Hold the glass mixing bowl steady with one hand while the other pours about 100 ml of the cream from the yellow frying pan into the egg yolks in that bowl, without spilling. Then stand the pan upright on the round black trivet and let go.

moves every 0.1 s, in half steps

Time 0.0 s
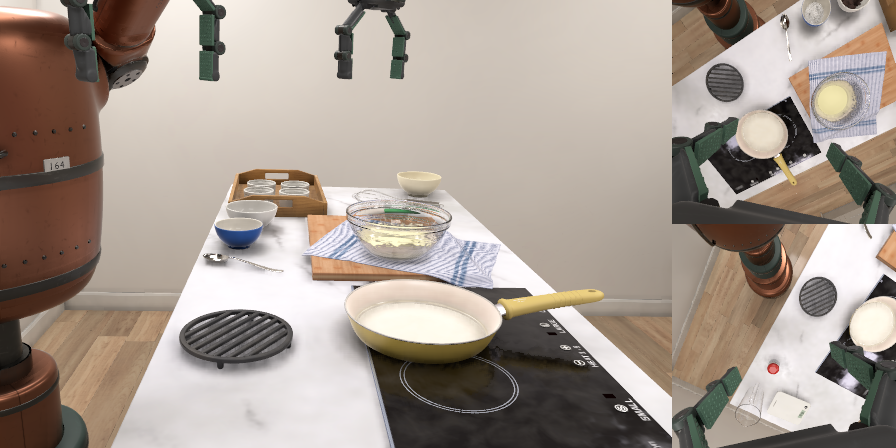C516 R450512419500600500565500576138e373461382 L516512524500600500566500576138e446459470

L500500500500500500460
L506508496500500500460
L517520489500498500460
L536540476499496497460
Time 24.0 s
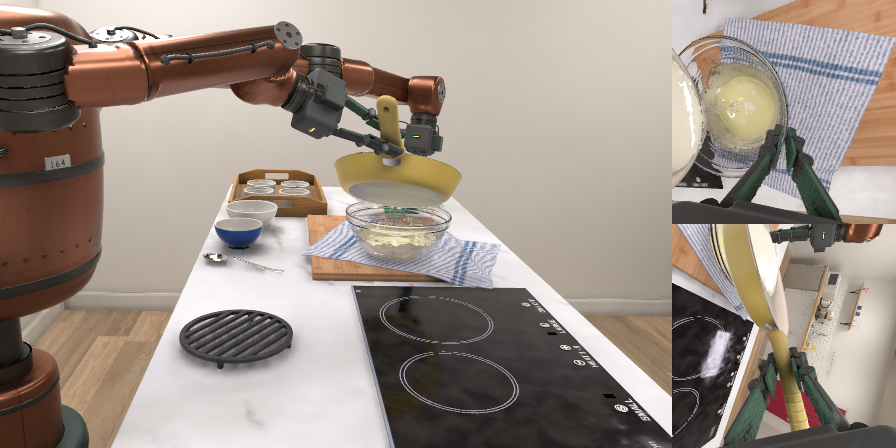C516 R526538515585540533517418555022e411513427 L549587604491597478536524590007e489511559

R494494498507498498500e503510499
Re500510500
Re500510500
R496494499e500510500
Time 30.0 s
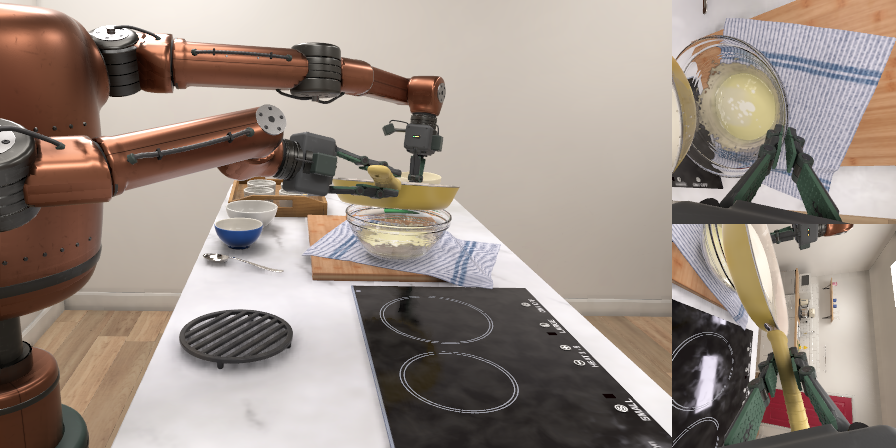C516 R524555506587523543511405529022e403539416 L549587604491597478536524590007e489511559

hold
hold
hold
hold
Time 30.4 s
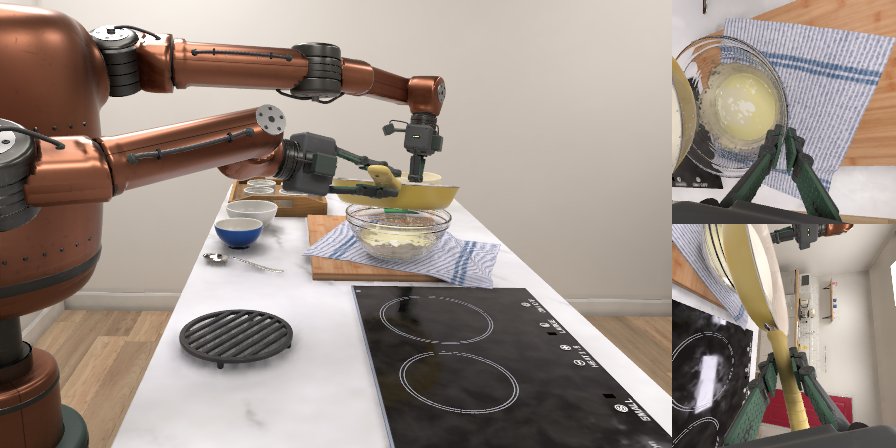C516 R524555506587523543511405529022e403539416 L549587604491597478536524590007e489511559

hold
hold
hold
R497488501504500499500
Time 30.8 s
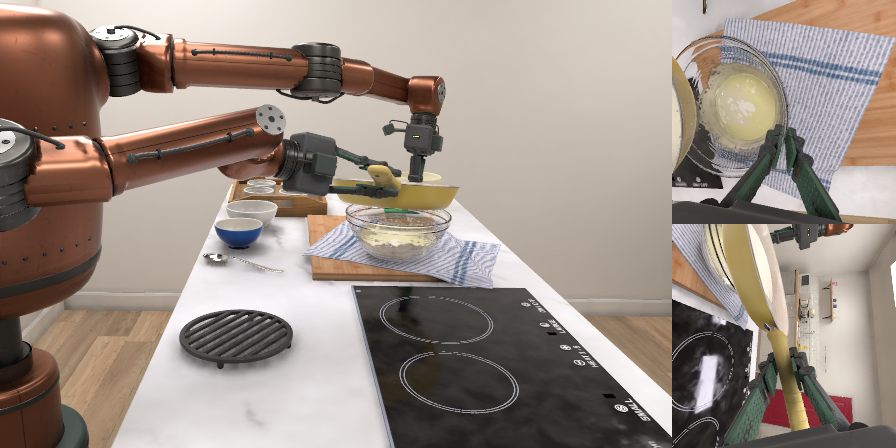C516 R524555506587523543511405529022e403539416 L549587604491597478536524590007e489511559

R499480504502500501500
R499468508496500501500
R500460511493500502500
R499454515489500500500
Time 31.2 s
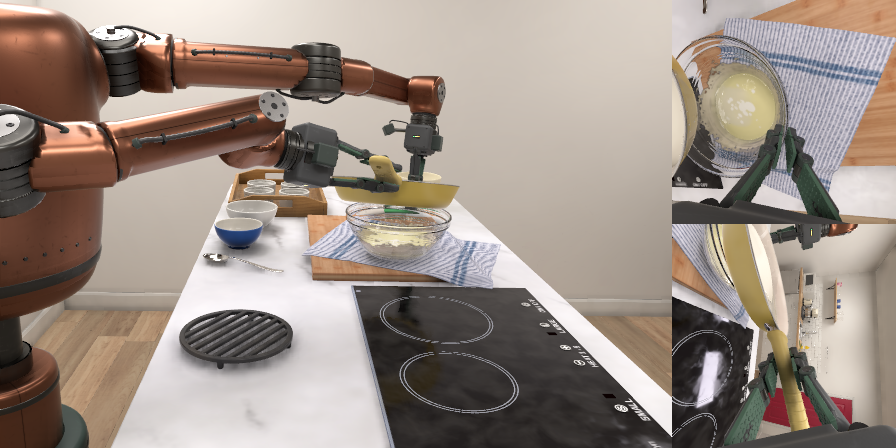C516 R524552507587527541513407534022e405534417 L549587604491597478536524590007e489511559

R500450519487500502500
R501448522487500502500
R502448524487500502500
R504448525487500502500
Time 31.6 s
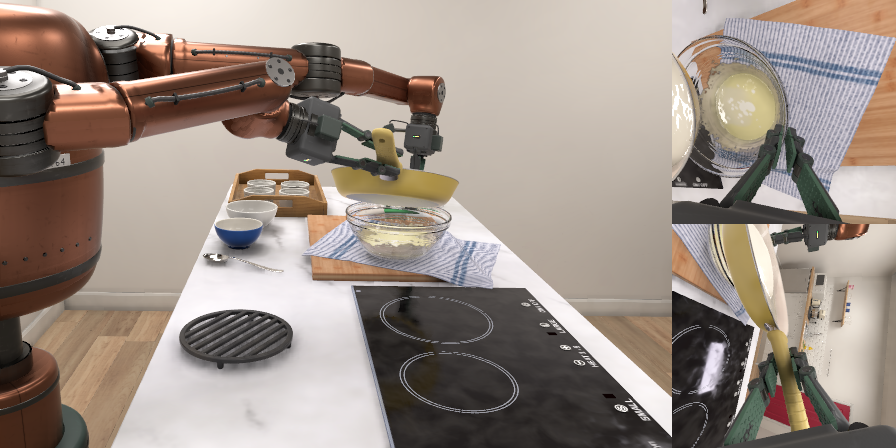C516 R524545511586534538515412544022e409523420 L549587604491597478536524590007e489511559

R504450525487502502500
R502454524487500500500
R501462522490500499500
R500470517494500498500
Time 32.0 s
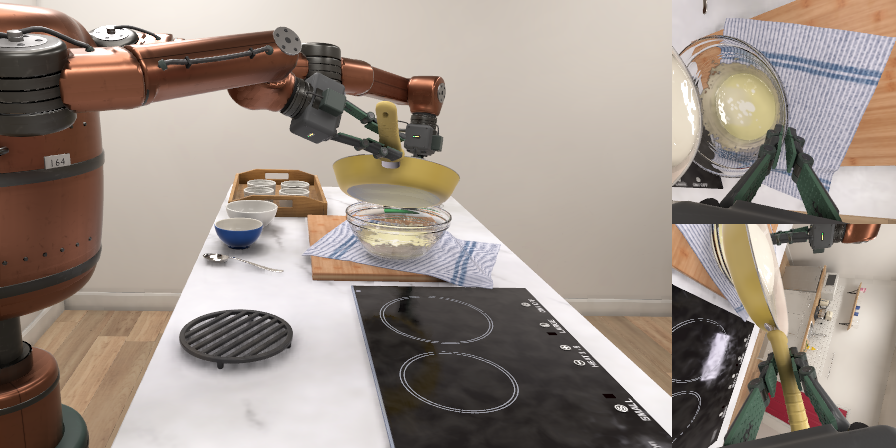C516 R525539515585540534517417554022e411514426 L549587604491597478536524590007e489511559

R500476511498500499500
R499478510500500500500
R500478511498500499500
R500478513498500499500
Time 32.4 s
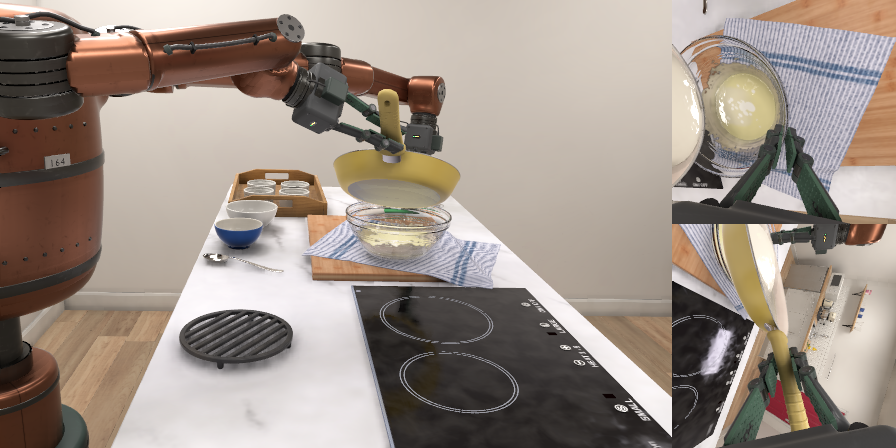C516 R526536516585542532518420558022e412510429 L549587604491597478536524590007e489511559

R500478513498500499500
R500478511498502499500
R498480512498500499500
R499482510
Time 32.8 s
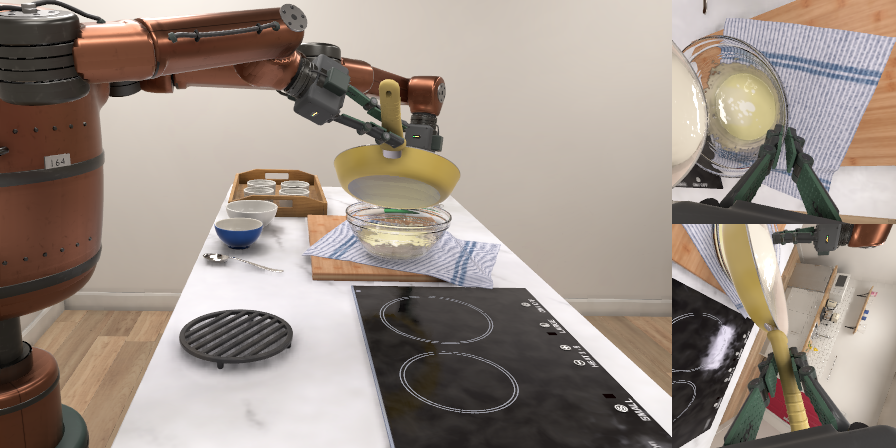C516 R526534519585544530519423562022e412506433 L549587604491597478536524590007e489511559

R499484510501500498500
hold
hold
hold
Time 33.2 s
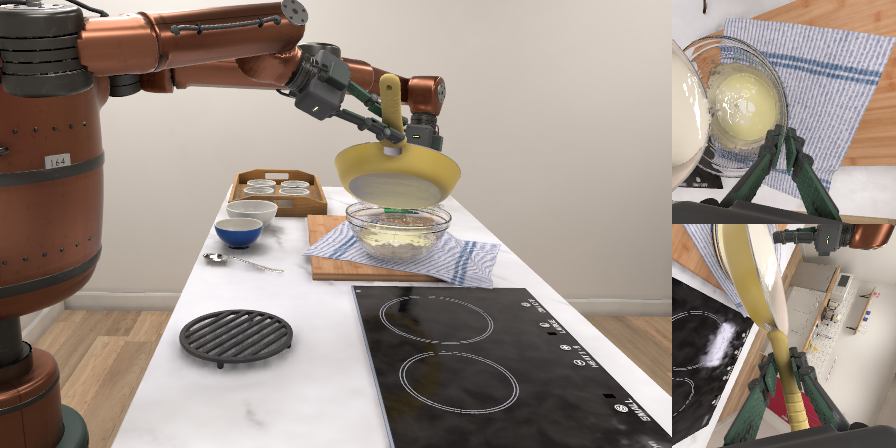C516 R527533520585545529519425563022e412505436 L549587604491597478536524590007e489511559

hold
hold
hold
hold
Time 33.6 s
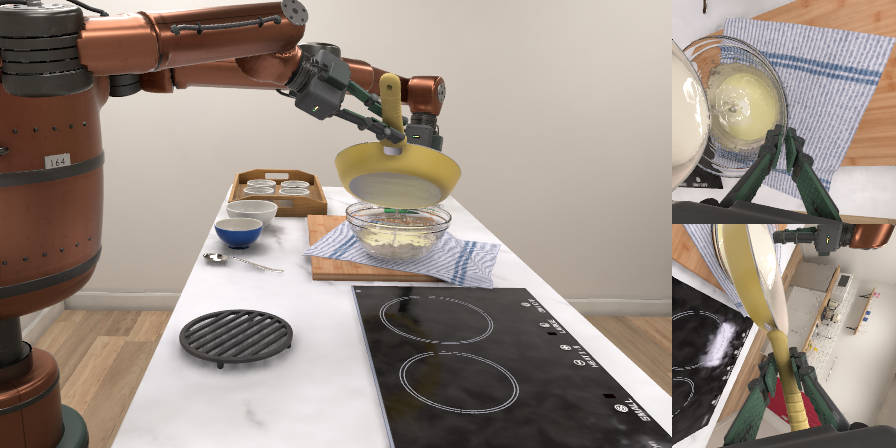C516 R527532520585545529519425563022e412505436 L549587604491597478536524590007e489511559

hold
hold
R497496497507500498500
R494506487513500498500
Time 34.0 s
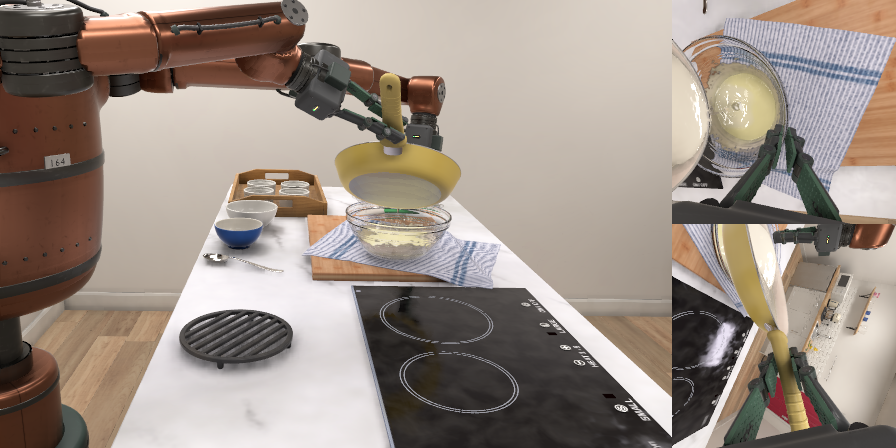C516 R527532520585545529519425563022e412505435 L549587604491597478536524590007e489511559

R491518476520500496500
R491530465527500495500
R488540460532500494500
R488544460534498493500
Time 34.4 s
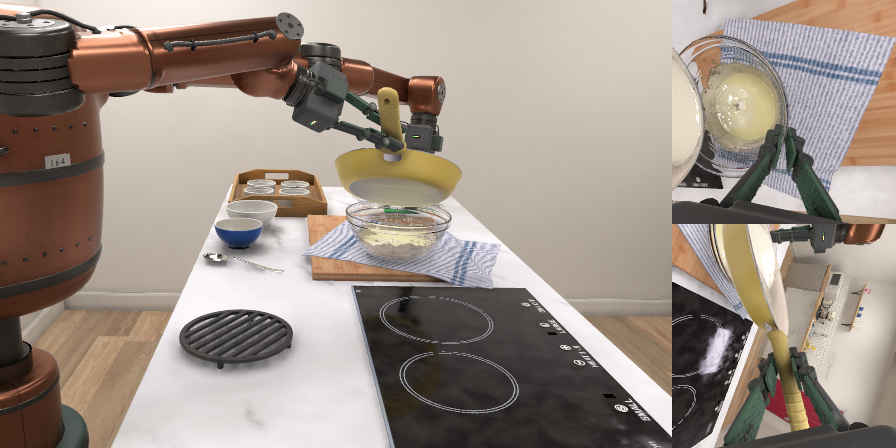C516 R526537516586540532517419556022e412511428 L549587604491597478536524590007e489511559

R488548462534498493500
R487550466534498493500
R488552468534500495500e477586456
R489552471534500495500e478586467
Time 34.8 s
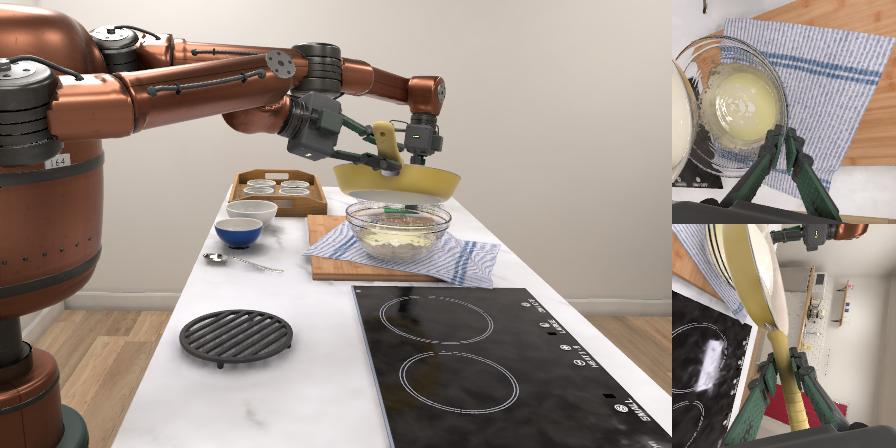C516 R525545510587532538514411543022e408523420 L549587604491597478536524590007e489511559

R490550473534500495500e474588472
R490544480532498494500e477580481
R493536485527498495500e479570488
R493522489e487550495
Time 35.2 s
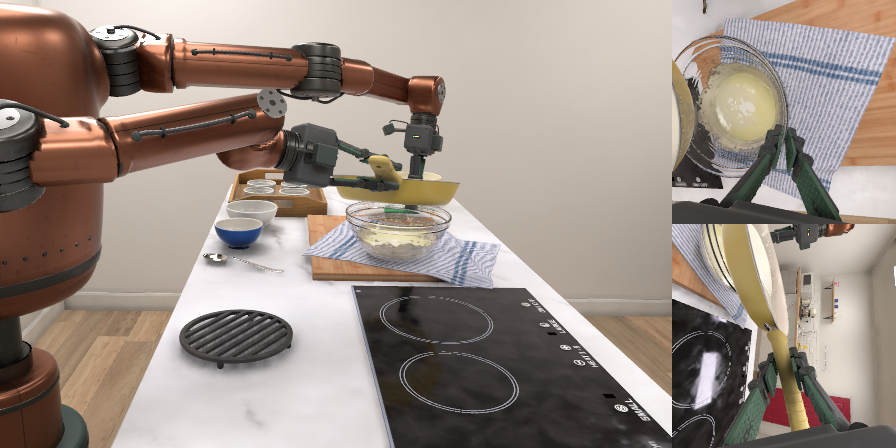C516 R524553507587524542511405530022e405534416 L549587604491597478536524590007e489511559

Re492534499
Re494522504
Re496516505
Re498514506
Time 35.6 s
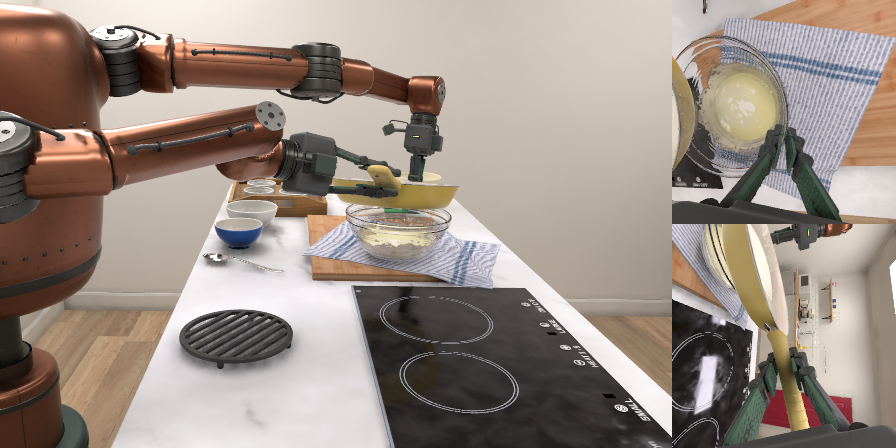C516 R524555506587523543511405529022e404537415 L549587604491597478536524590007e489511559

Re498514506
Re498512506
Re498512506
Re498512506
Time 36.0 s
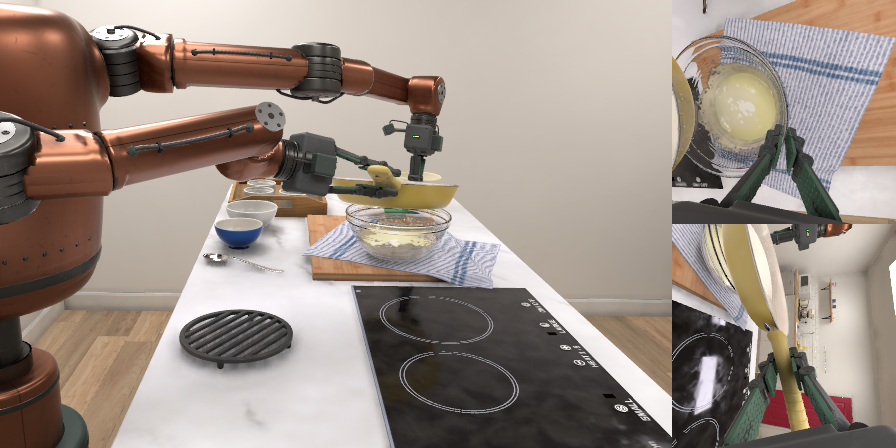C516 R524555506587523543511405528022e404537415 L549587604491597478536524590007e489511559

Re498512506
Re498512506
Re498512506
Re498512506
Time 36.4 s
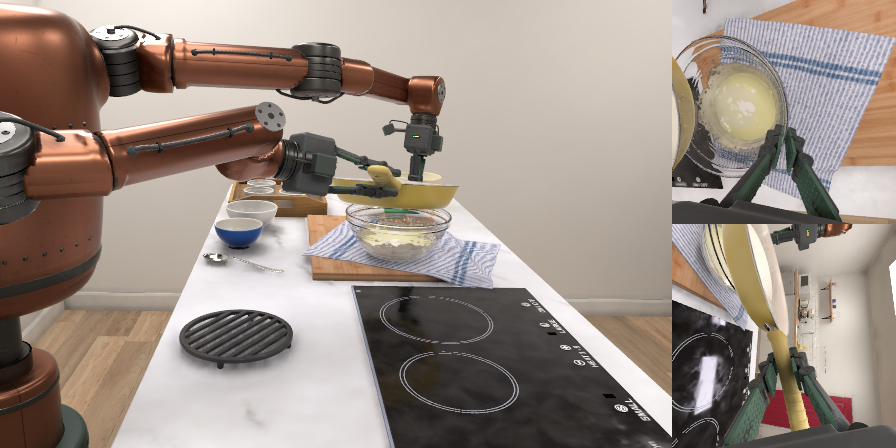C516 R524555506587523543511405528022e404537415 L549587604491597478536524590007e489511559

Re498512506
R495496490510500497500e494516494
R491500478e489522483
R483510456516500497500e476536464
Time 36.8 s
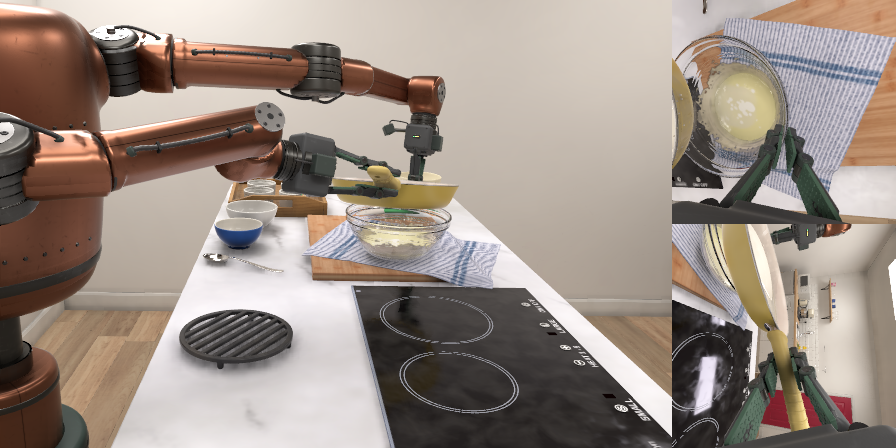C516 R523555505587522543511405528022e403537414 L549587604491597478536524590007e489511559

R477520439520500496500e464554451
R473534421527500495500e448574442
R468546409532500492500e434590439 L496498499500502500536
R461548393532500492500e426580428
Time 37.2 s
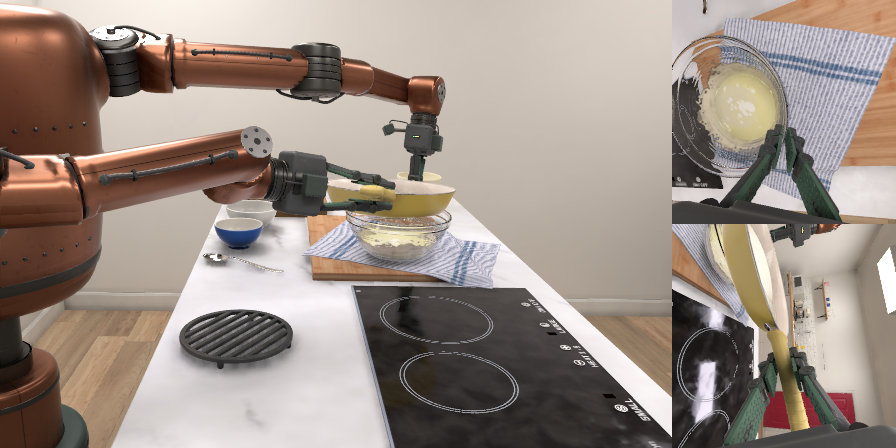C516 R520560495587517545509402519022e397544406 L549587604491597478536524590009e489511559

R452542382527500495500e423554412
R443532372520498496500e425520398
R435522371513496498500e427494392
R426518373e424480391
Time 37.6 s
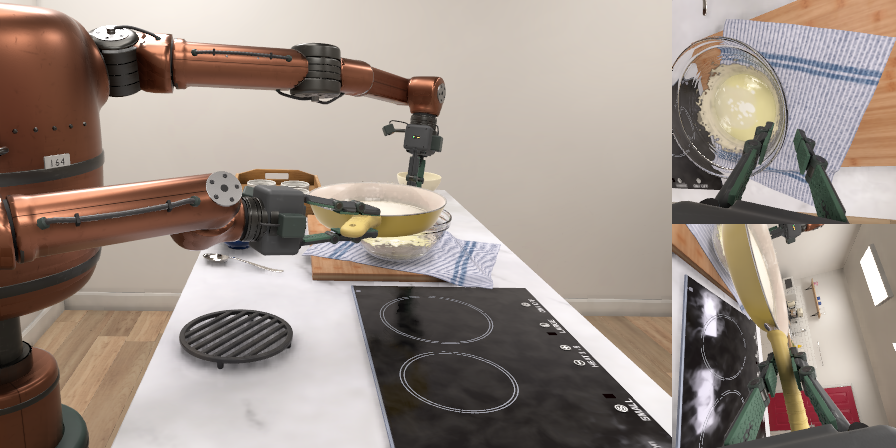C516 R512566477587511548507401510022e386548391 L549587604491597478536524590042e489511559

R417516378507496498500e418472393 L498496499
R409516384507496498500e411472397 L499486502
R400518391507494498500e408474405 L500472506
R396518396e404476412 L502448511
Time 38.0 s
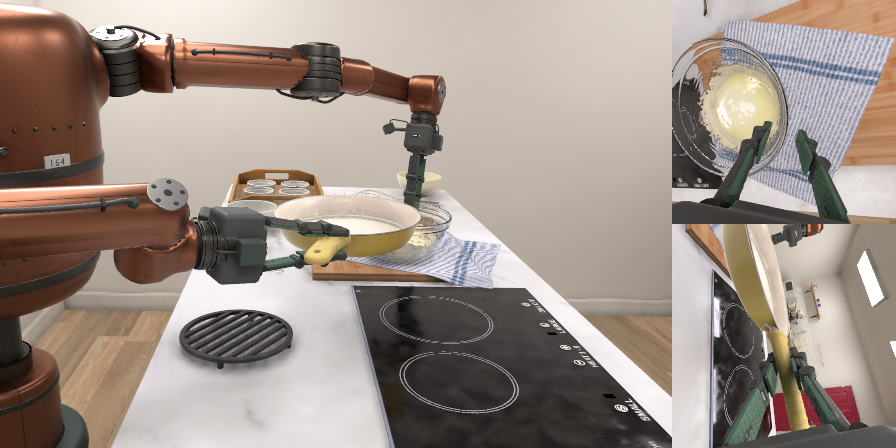C516 R499570459585511551507401510022e374542374 L549586605491597478536524590044e489511559

R391520399507496498500e399474420 L503424516
R388522402e398474429 L492408512
R386520401508498496500e395470432 L474402502
R386512382e382468431 L455410489
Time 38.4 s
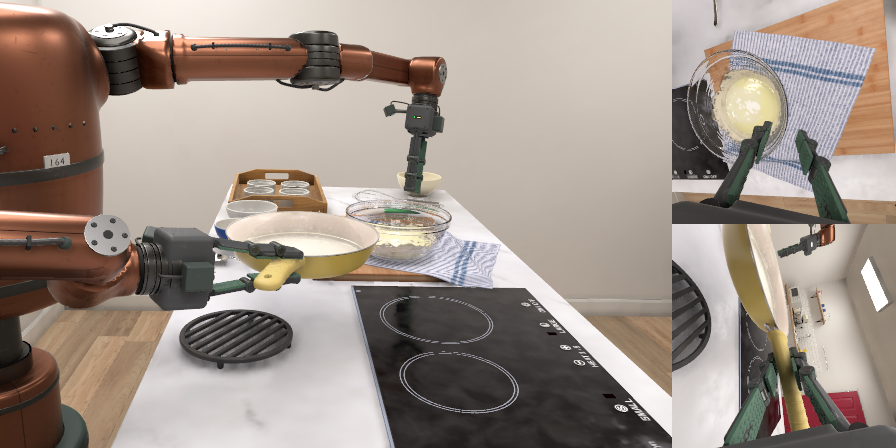C516 R483575448583514555508401512022e360538364 L549574607491597478536524590044e489504560

R388516377e379470439 L438418472
R398526403e397482456 L433432468
R413536427e411496469 L442450473
R434546447507500498500e430512482 L459470484
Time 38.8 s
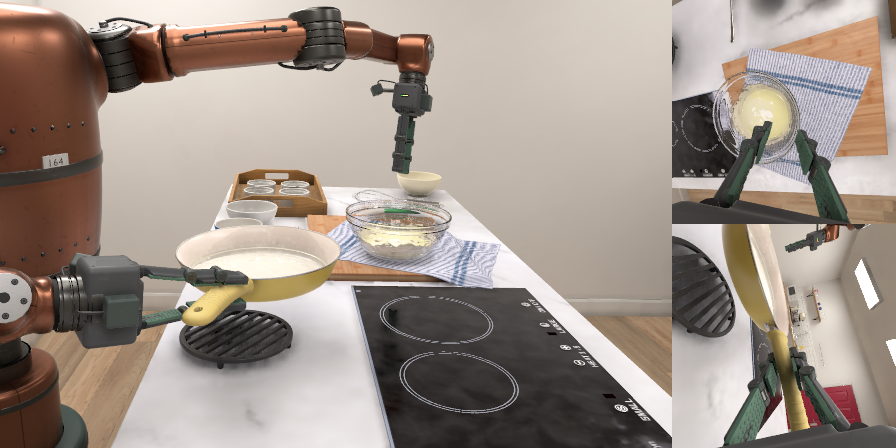C516 R467579431584511554506401511022e344533355 L540563602492597478536524590044e490495547

R449554459e448520491 L476484490499500502500
R465554473e466528499
R477550481e478530503 L494496498
R488534492e488526504
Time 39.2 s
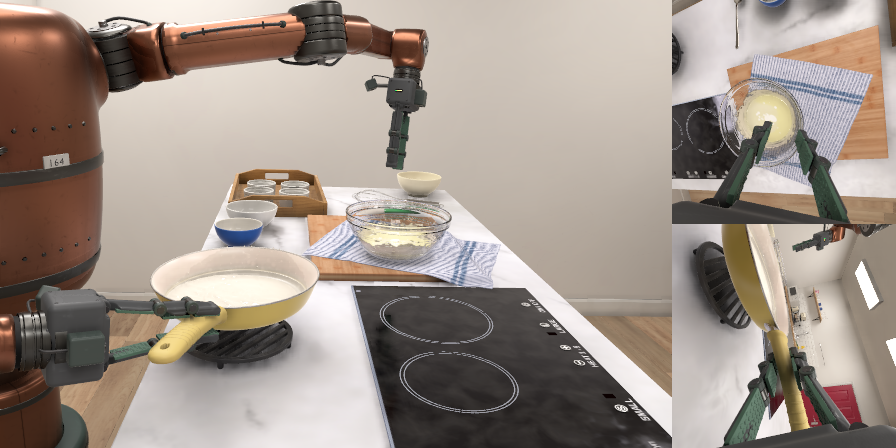C516 R460587425583511554506401511022e338535355 L537561601491597478536524590044e490493543

R496518499e493516502
Re496510501
Re496506501
R498498499e494504500
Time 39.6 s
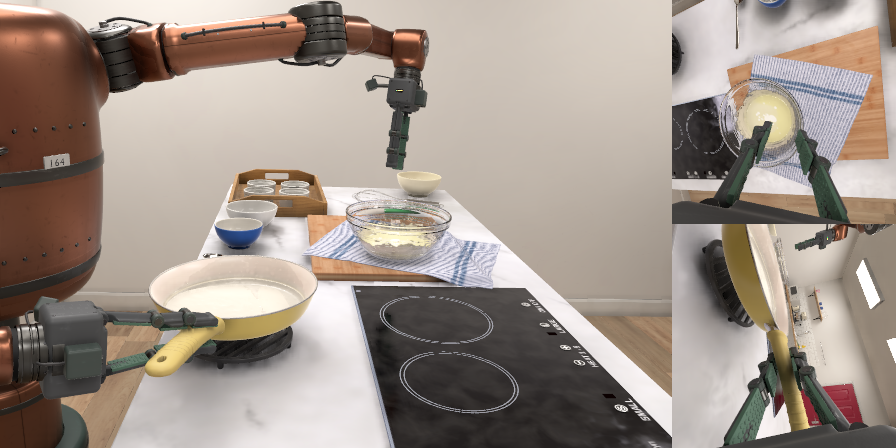C516 R460590425584511554506401511022e338537355 L537561601491597478536524590044e490493543

R497496501506500500500e494504500
Re494504500
L498500499
hold
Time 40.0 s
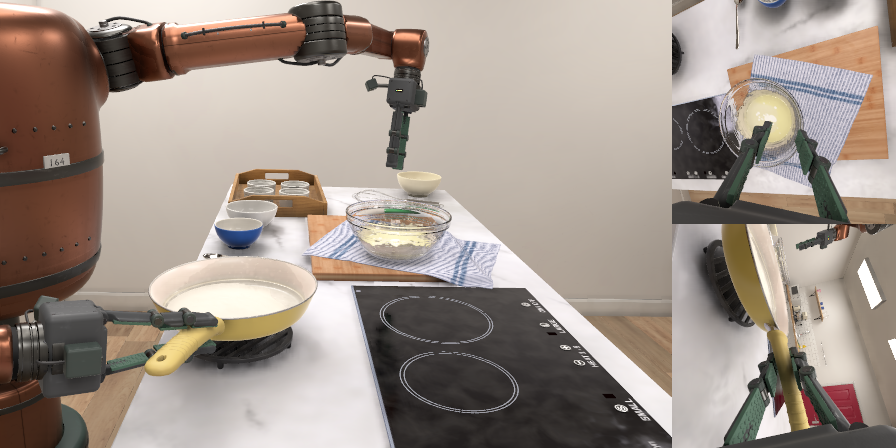C516 R460590425584512554507401512022e337537355 L537561601491597478536524590044e490493543

hold
hold
hold
hold
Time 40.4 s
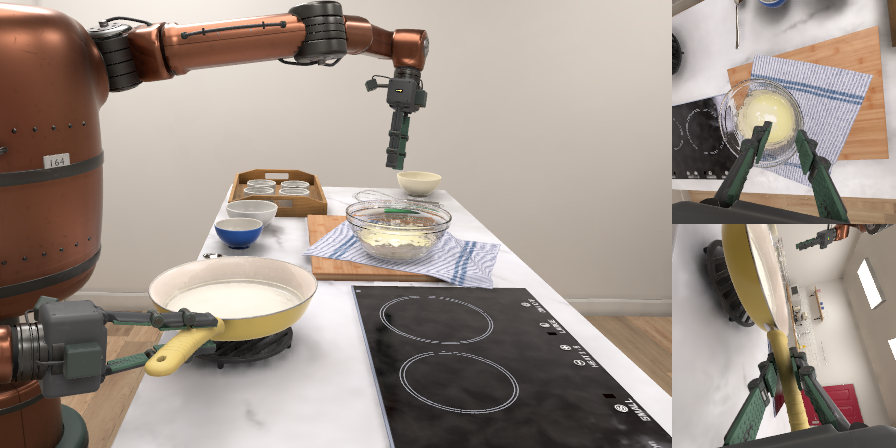C516 R459590425584512554507401512022e338537355 L537561601491597478536524590044e490493543

hold
hold
hold
hold
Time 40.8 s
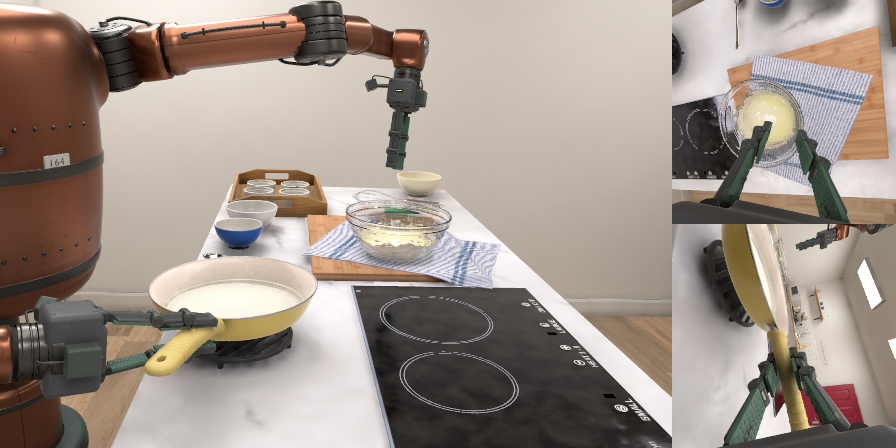C516 R459590425584512554507401511022e338537355 L537561601491597478536524590044e490493543

hold
hold
hold
hold
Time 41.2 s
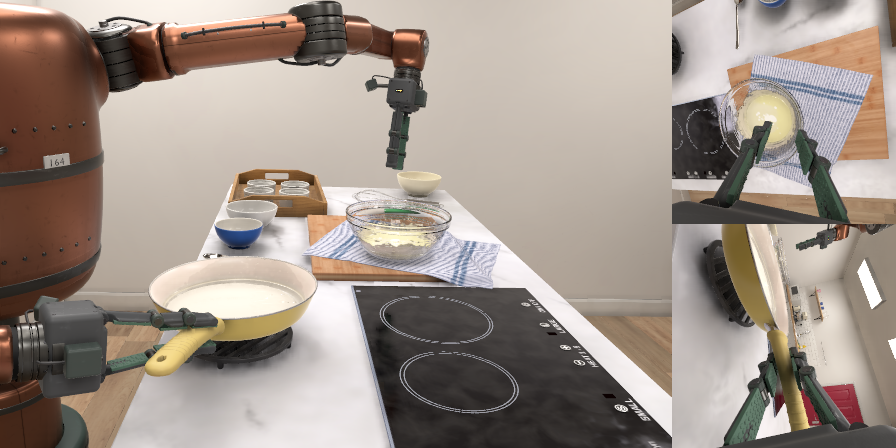C516 R460590425584512554507401511022e338537355 L537561601491597478536524590044e490493543

hold
hold
hold
hold
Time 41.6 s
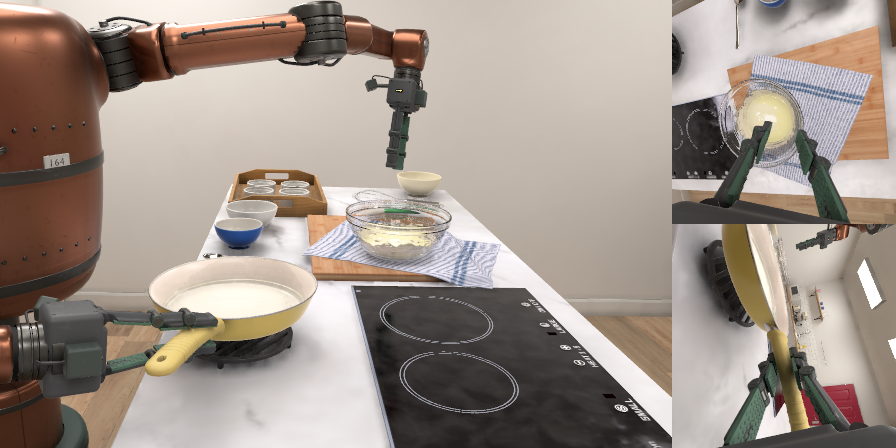C516 R460590425584512554507401512022e338537355 L537561601491597478536524590044e490493543

hold
hold
R498504499
R498512499506500500500
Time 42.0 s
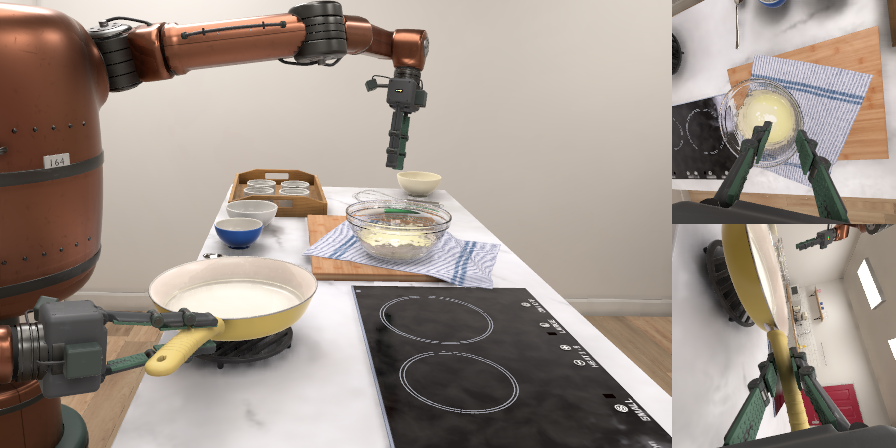C516 R460590425584512554507401511022e338537355 L537561601491597478536524590044e490493543

R498522499
R500526500504500499500
R499526502
R499524502
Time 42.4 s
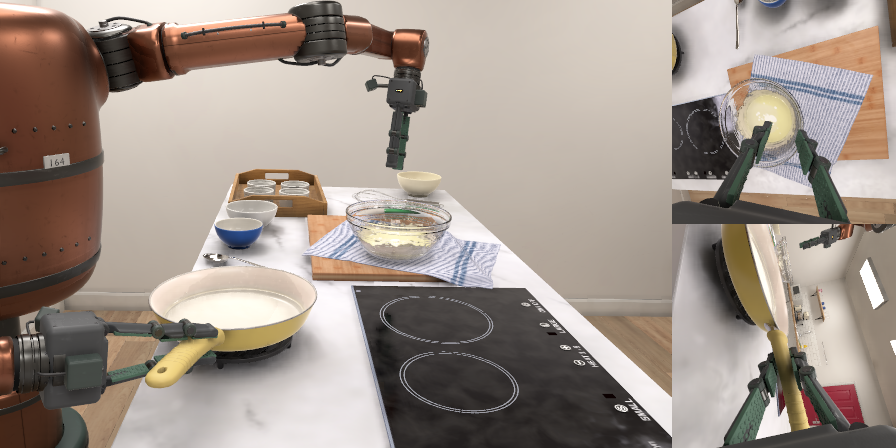C516 R460594425583513554507401513022e338539356 L537561601491597478536524590044e490493543

R497518501506500500500
R497512501
R497508501
R497508501500500500523
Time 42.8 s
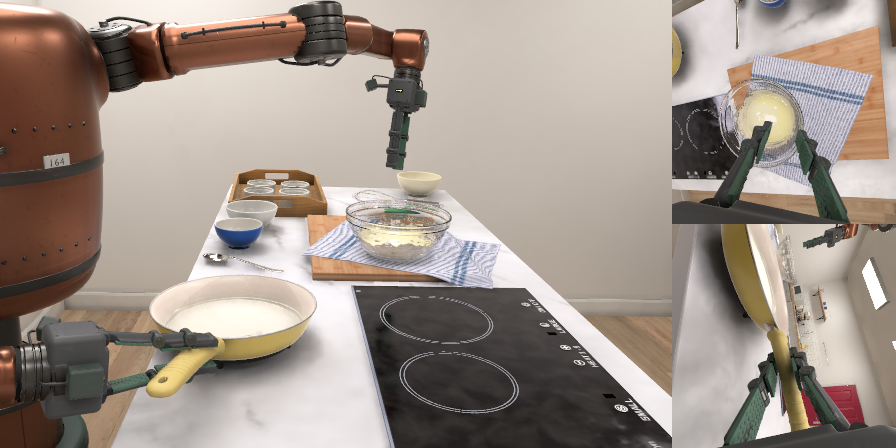C516 R460597425583513554507401513022e339541357 L537561601491597478536524590044e490493543

hold
hold
hold
hold
